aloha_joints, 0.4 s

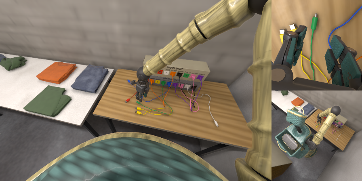R joints 128 -2 41 114 -58 -36 17, 576 115 97, 1 1 -100, 90 -43 0, 48. Torso joints 677. Base. Camera 124 22 702, 63 19 -76, 30 -96 0
[2.232, -0.030, 0.718, 1.983, -1.018, -0.625, 0.292, 0.43, 0.677, 0.000, 0.000, 0.000]

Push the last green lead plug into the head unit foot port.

[2.172, -0.064, 0.694, 1.975, -1.089, -0.592, 0.258, 0.43, 0.677, 0.000, 0.000, 0.000]
